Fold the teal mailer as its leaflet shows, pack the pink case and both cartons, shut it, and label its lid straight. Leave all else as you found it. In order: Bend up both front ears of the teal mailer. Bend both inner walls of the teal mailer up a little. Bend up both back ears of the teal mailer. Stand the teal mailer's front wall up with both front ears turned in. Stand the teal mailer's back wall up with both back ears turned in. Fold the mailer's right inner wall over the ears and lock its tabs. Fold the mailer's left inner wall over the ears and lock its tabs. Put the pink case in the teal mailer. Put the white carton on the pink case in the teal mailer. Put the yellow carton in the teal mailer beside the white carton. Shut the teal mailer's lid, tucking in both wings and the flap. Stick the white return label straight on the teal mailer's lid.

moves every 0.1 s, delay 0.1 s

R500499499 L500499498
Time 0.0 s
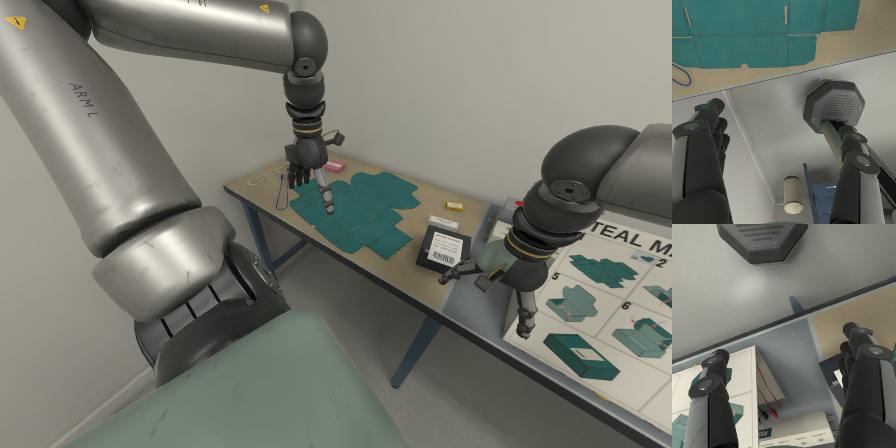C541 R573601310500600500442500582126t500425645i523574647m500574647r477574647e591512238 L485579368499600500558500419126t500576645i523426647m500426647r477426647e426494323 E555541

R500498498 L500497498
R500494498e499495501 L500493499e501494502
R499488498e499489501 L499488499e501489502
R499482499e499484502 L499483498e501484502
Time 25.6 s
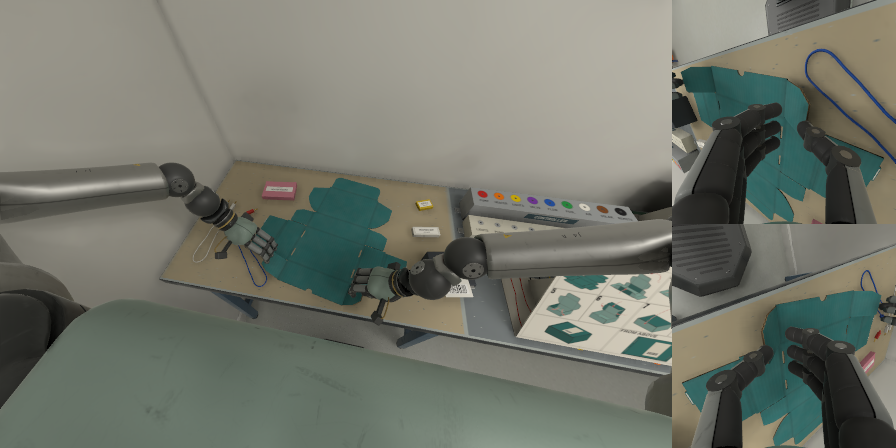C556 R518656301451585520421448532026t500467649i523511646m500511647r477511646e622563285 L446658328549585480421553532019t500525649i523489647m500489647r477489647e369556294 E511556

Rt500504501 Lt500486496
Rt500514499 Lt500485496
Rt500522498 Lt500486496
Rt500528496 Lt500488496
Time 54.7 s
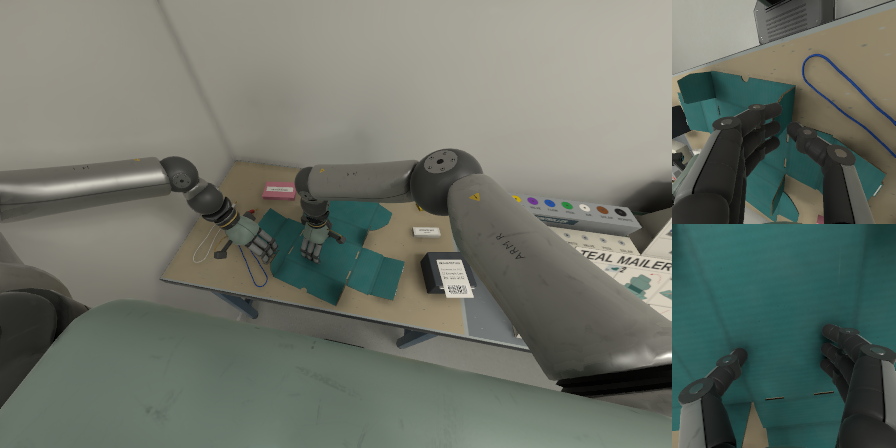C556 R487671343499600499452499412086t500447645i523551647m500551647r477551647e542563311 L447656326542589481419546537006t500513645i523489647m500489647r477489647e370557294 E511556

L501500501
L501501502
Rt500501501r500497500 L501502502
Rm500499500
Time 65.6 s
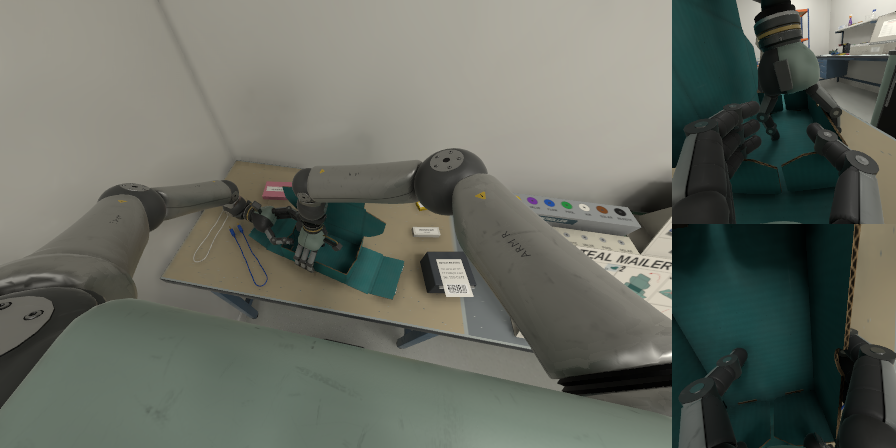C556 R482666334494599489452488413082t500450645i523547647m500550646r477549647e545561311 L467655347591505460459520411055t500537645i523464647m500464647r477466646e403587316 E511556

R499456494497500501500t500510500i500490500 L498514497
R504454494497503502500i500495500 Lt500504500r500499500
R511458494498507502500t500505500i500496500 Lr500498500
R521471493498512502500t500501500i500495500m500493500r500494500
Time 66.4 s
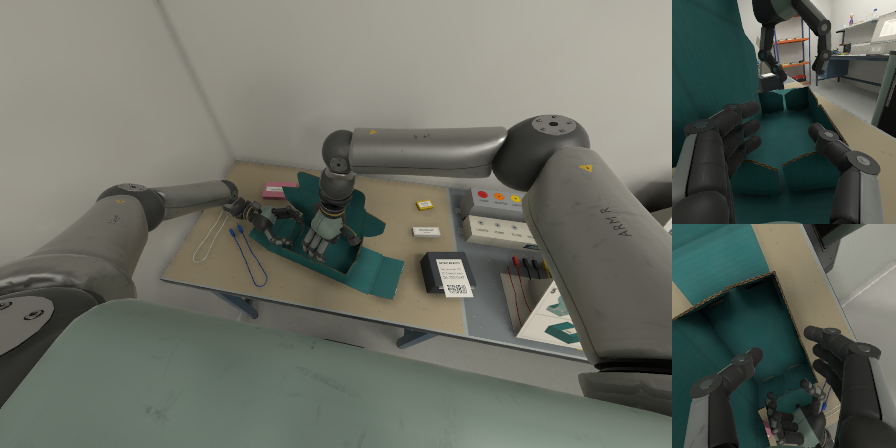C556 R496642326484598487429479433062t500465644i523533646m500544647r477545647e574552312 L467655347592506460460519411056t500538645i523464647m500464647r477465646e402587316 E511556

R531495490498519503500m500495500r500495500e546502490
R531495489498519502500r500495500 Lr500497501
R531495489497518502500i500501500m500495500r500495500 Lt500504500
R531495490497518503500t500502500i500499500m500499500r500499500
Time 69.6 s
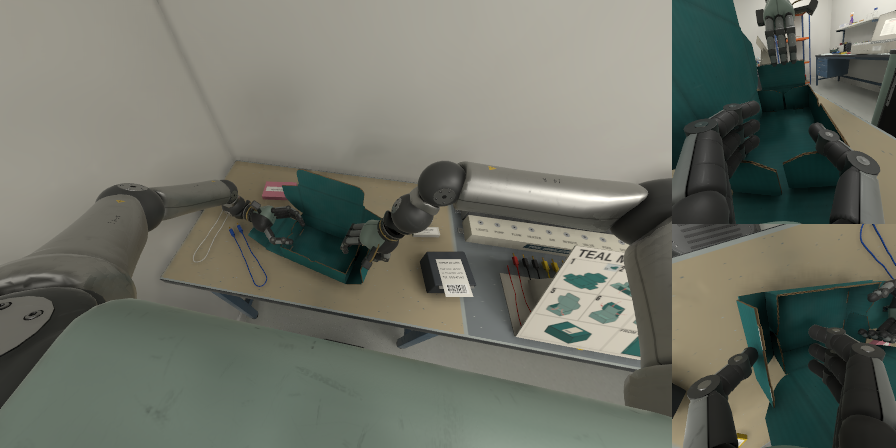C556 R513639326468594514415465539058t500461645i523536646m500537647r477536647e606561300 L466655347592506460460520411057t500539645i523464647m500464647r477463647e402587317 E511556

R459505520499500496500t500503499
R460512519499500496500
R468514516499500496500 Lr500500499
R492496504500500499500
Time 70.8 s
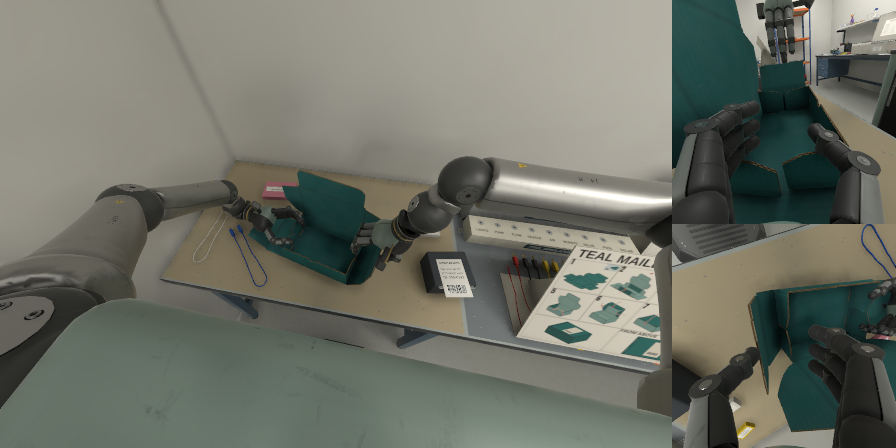C556 R529636318466593516416463539057t500463645i523536646m500537647r477536647e622559286 L466655347592506460460520410055t500537644i523464647m500464647r477464647e402587316 E511556

R543512480501500503500
R535522484
R525532488500500502500
R517540492 Lt500505500
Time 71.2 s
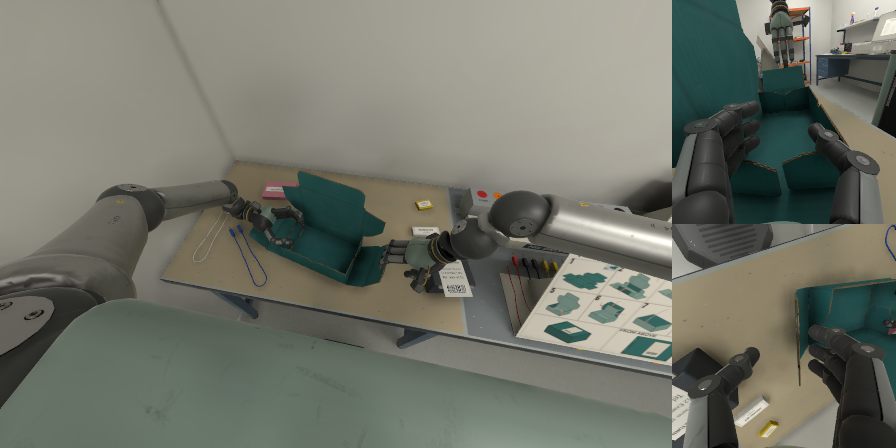C556 R545646311463591517417459539057t500462645i523536646m500537647r477536647e635564267 L466655347592506460460520411056t500538645i523464647m500464647r477464647e402587317 E511556

R509540496501500501500
R488523506
R468501515e480505534
R461485519499500498500e473496546
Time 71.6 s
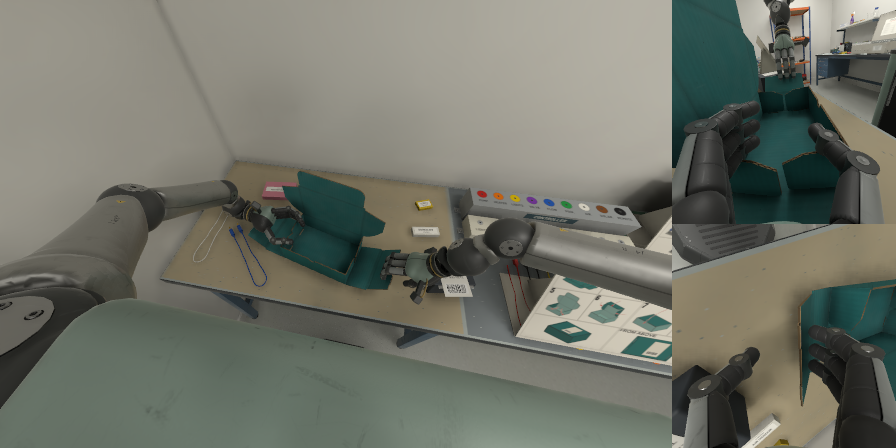C556 R541655313461590518418457538057t500462645i523536646m500537647r477536647e632570270 L466655347592506460460520411056t500538645i523464647m500464647r477464647e402587317 E511556

R462477519498500496500
R459479520497500494500
R456487521497500492500
R456498521496500490500
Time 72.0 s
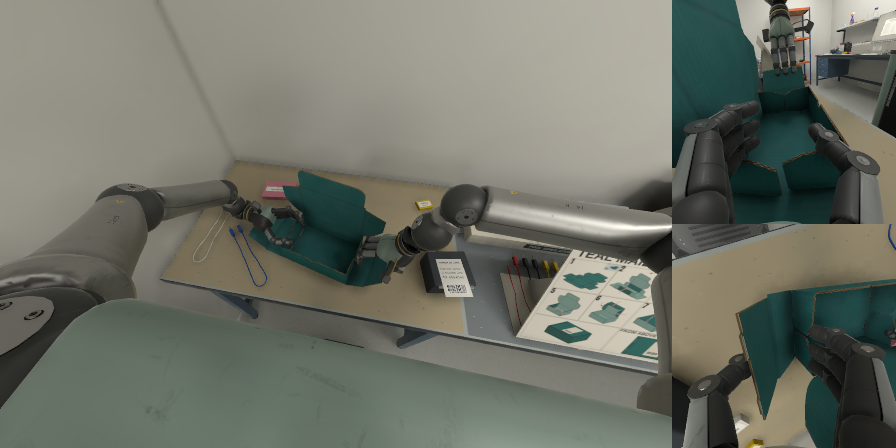C556 R524647321469594514415466540057t500462645i523536646m500537647r477536647e615567292 L466655347592506460460520411056t500538645i523464647m500464647r477464647e402587317 E511556

R460508518495500489500e437494544
R472516513494500488500e441491534
R484518508494500487500e444485527
R493519504494500486500t500501500e450486520
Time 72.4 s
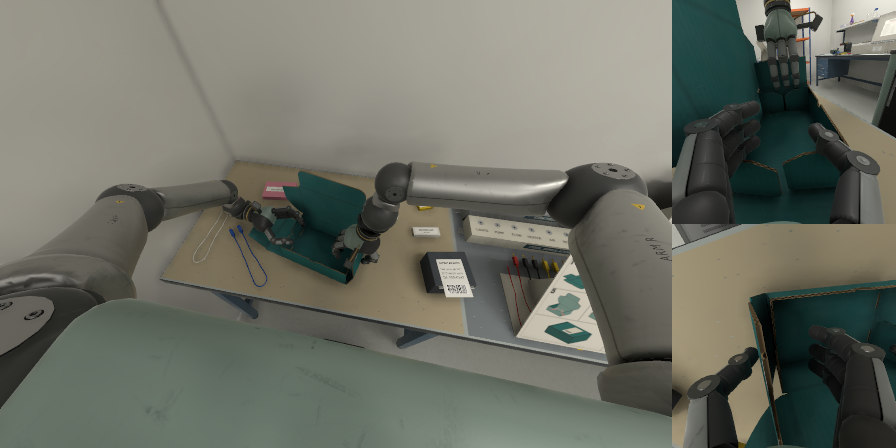C556 R512653326487599505410486542058t500461645i523536646m500537647r477536647e589562308 L467655347592506460460520410056t500538645i523464647m500464647r477464647e402587316 E511556

R498518502494500486500e453487515
R500511501 Lt500505500r500498500
R500503501499500497500t500502500
hold
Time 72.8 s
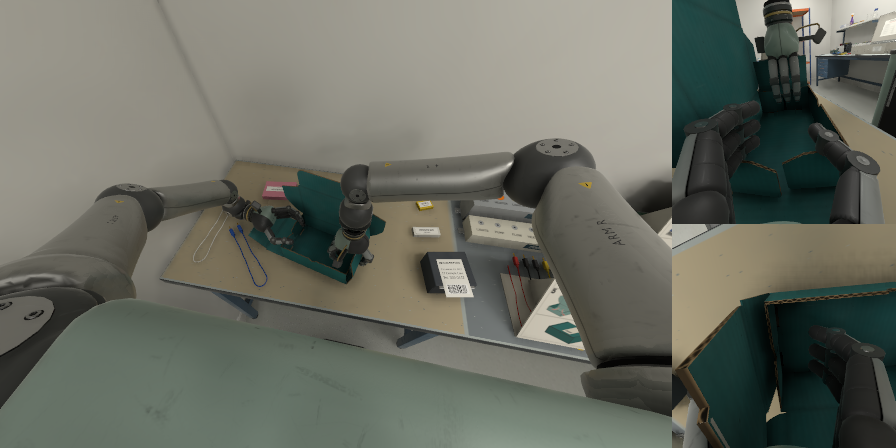C556 R512658327500600500410500543057t500461645i523536646m500537647r477536647e577559311 L467655347592506460460520410056t500538645i523464647m500464647r477464647e402587316 E511556

hold
hold
hold
R499501501
R499502503
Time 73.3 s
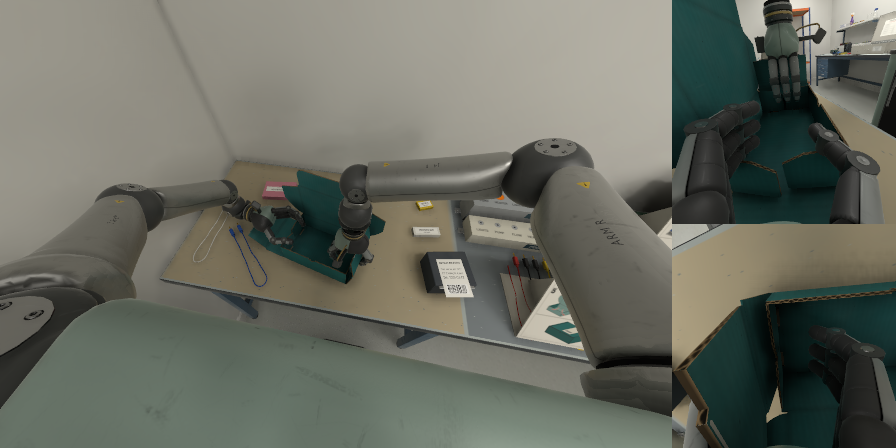C556 R512658327500600500409500543057t500462645i523536646m500537647r477536647e576559312 L466655347592506460460520410056t500538645i523464647m500464647r477464647e402587316 E511556

hold
Lr500499500
hold
hold
R501479501503500507500
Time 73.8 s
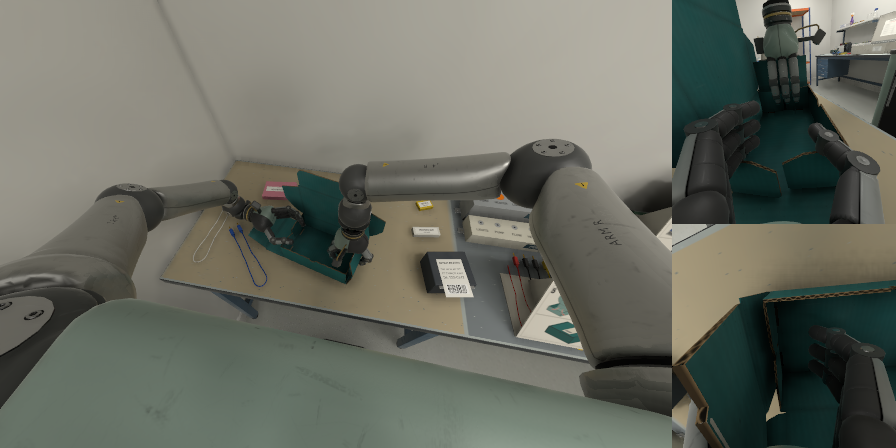C556 R512658327500600500409500543057t500462645i523536646m500537647r477536647e576559312 L466655347592506460460520410056t500538645i523464647m500464647r477464647e402587316 E511556

R500459502506500514500
R492453506507500515500
R482460509506500513500e519485494
R475480512504500509500e500495500
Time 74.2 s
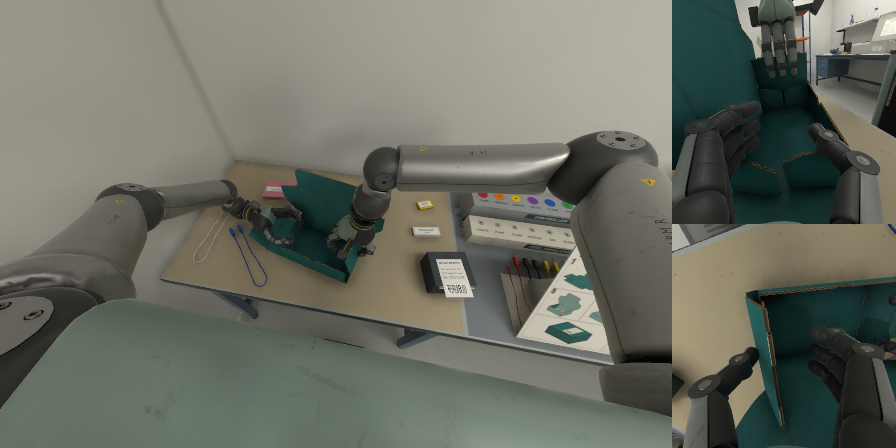C556 R507640329480598509412478541057t500462645i523536646m500537647r477536647e589552308 L466655347592506460460520411056t500538645i523464647m500464647r477464647e401586317 E511556

R472500513502500505500e488506504
R475512512501500503500e484510505
R482516509
R488518506 Lt500506500
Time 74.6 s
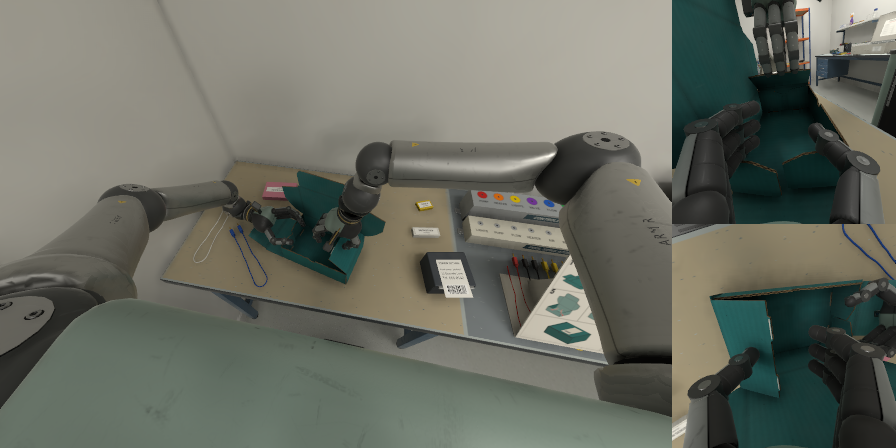C556 R498643334475596511413473541058t500461645i523536646m500537647r477536647e584556310 L467656347592506460460520411056t500538645i523464647m500464647r477464647e403587316 E511556

R493514504t500502500
R505493499501500501500
R517470493501500503500
R529467487501500504500
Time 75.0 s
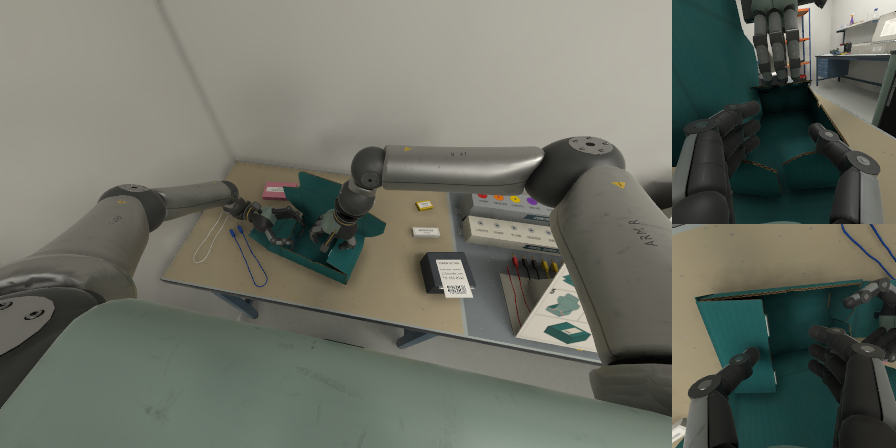C556 R499640333474596512413471540056t500462645i523536646m500537647r477536647e588555309 L467656347592506460460520410056t500538645i523464647m500464647r477464647e403587316 E511556

R536475484501500503500e546485482
R541487481501500503500
R544495480501500503500
R545499479501500503500t500499500
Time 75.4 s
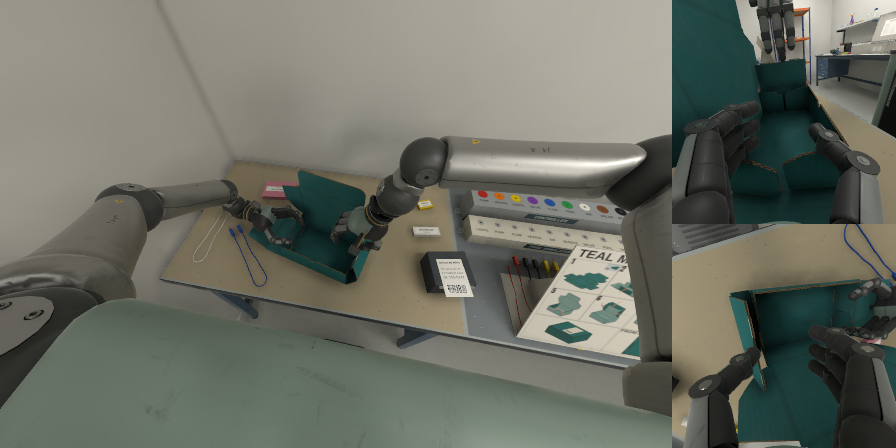C556 R517632325469594515415466540056t500463645i523536646m500537647r477536647e609551298 L466655347592506460460520411056t500538645i523464647m500464647r477464647e402586316 E511556

R545502479501500503500
R544508480e544506458
R542515481500500502500e538507456
R540521481501500502500e536511452
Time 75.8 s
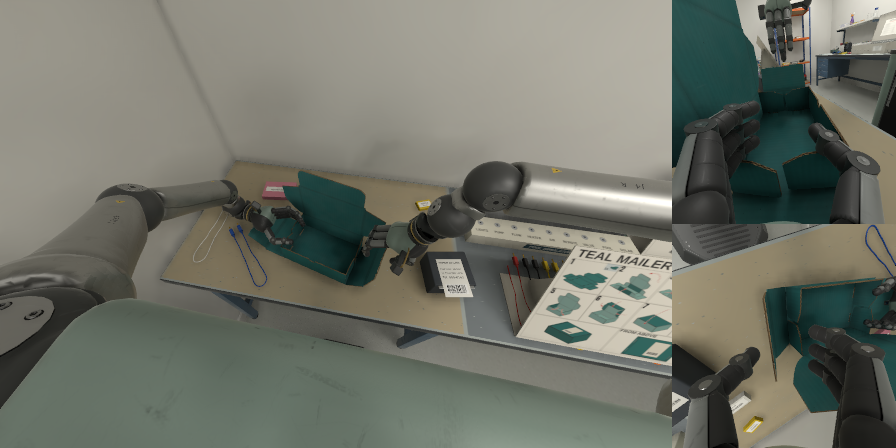C556 R536636316465592516416461539057t500462645i523536646m500537647r477536647e628554280 L466655347592506460460520410056t500538645i523464647m500464647r477464647e402587317 E511556

R536523482501500502500e529512454
R522515490
hold
hold
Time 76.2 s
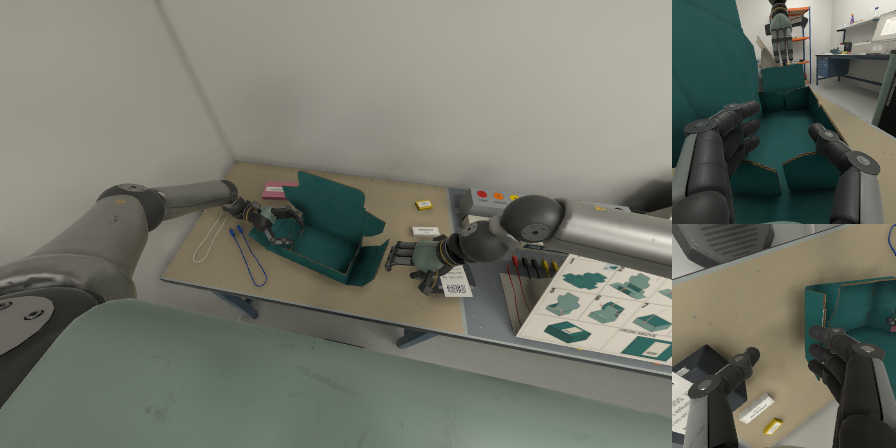C556 R546642311463591518417459539057t500462645i523536646m500537647r477536647e636557267 L466655347592506460460520411056t500538645i523464647m500464647r477464647e402587317 E511556

R498500501
R499503500
R498517501500500501500
R496531502
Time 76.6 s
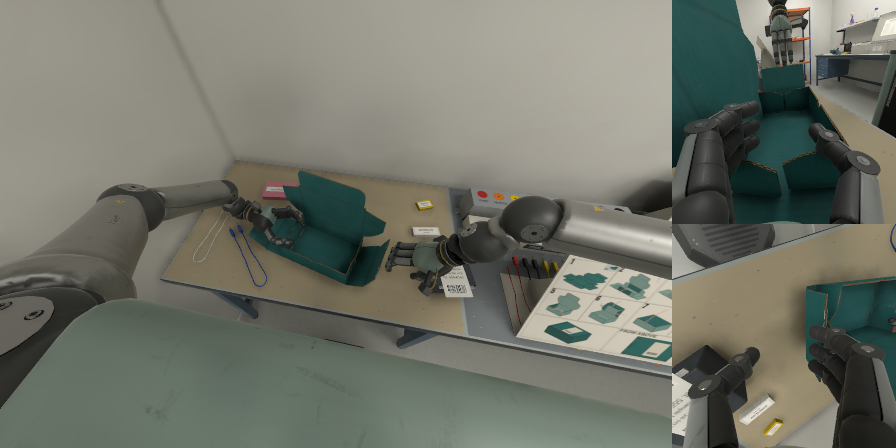C556 R546645311463591517417459539057t500462645i523536646m500537647r477536647e636559267 L466655347592506460460520411056t500538645i523464647m500464647r477464647e402587317 E511556

R491535504500500501500
R486529506
R484513507 Lt500505501
R482496509
